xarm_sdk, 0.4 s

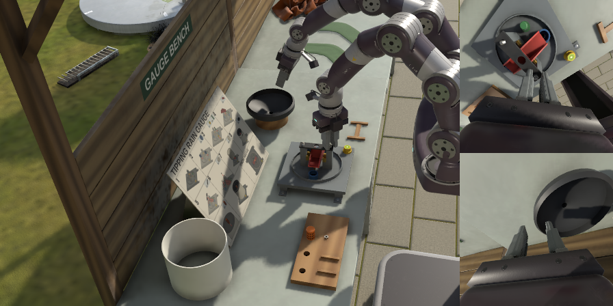R 616 -262 125, 33 -5 -94, 15 99 0, 39. L 394 64 125, 0 0 -100, -77 -64 0, 17. Base. Camera 173 1443 1274, 29 -71 -64, -95 -29 -11
right.set_servo_cartesian([616.5, -262.2, 124.7, 179.8, 19.6, 171.3])
right.set_gripper_position(351)
left.set_servo_cartesian([394.3, 64.0, 125.5, -179.9, -0.1, -50.4])
left.set_gripper_position(155)
base.move(0.0, 0.0, 0.0)

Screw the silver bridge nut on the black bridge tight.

right.set_servo_cartesian([616.5, -262.0, 124.8, 179.9, 19.6, 171.3])
left.set_servo_cartesian([394.6, 64.3, 124.8, -180.1, 0.0, -69.2])
left.set_gripper_position(1)
base.move(0.1, 0.0, 0.0)
